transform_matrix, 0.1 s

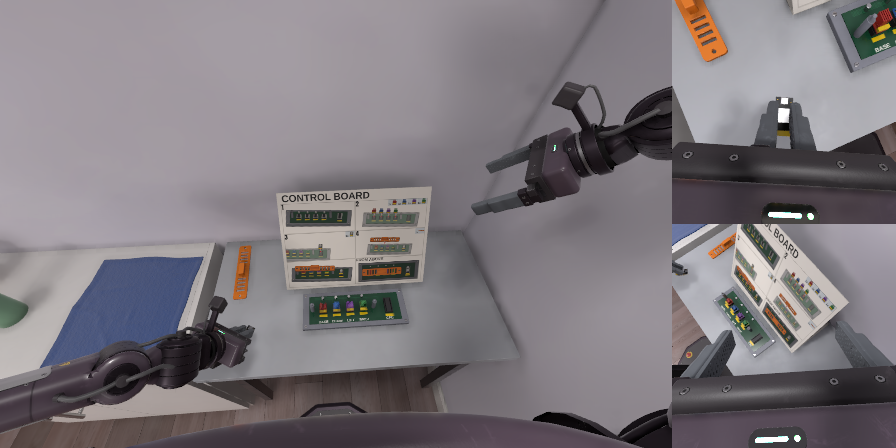R 465 -298 431, 39 52 -76, 83 -56 4, 110. L 350 204 86, 47 -24 -85, -45 -89 0, 12. Base. Camera 130 -4 746, 64 -4 -77, -6 -100 0
right matrix: 0.402 0.830 0.386 0.465 0.651 -0.556 0.517 -0.298 0.644 0.043 -0.764 0.431; gripper: 0.110
left matrix: 0.757 -0.454 0.469 0.350 -0.386 -0.891 -0.239 0.204 0.527 0.000 -0.850 0.086; gripper: 0.012
base: 0.000 0.000 0.000

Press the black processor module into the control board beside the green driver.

right matrix: 0.402 0.831 0.385 0.466 0.651 -0.555 0.518 -0.298 0.644 0.042 -0.764 0.430
left matrix: 0.782 -0.392 0.484 0.361 -0.333 -0.920 -0.206 0.149 0.526 0.000 -0.850 0.088; gripper: 0.000
